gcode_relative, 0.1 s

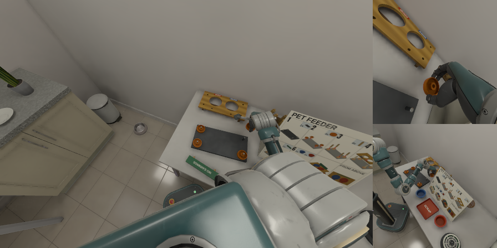R 319 -506 90, -13 -15 -98, 74 -67 0, 46, tips 15 14 124, 24 75 125, 6 75 125, -10 42 56, -22 41 51. Base. Camera 114 -29 725, 47 -17 -86, -35 -94 0

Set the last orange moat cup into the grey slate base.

G91 G1 X-11.1 Y14.1 Z1.1 A0.1 B-0.1 C3.3 S31.3
